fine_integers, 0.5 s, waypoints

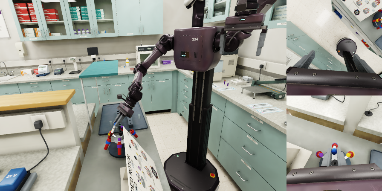R 646 -181 196, 69 -17 -71, -19 -98 4, 14. L 421 354 608, 0 0 -100, 0 -100 0, 110. Base. Camera 1098 518 684, -66 -66 -36, -70 72 -5
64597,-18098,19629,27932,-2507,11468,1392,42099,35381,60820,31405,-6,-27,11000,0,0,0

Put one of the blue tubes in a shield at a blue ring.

65978,-18542,16913,27852,-2475,11539,715,42123,35387,60809,31407,-4,-15,11000,-2,1,-2
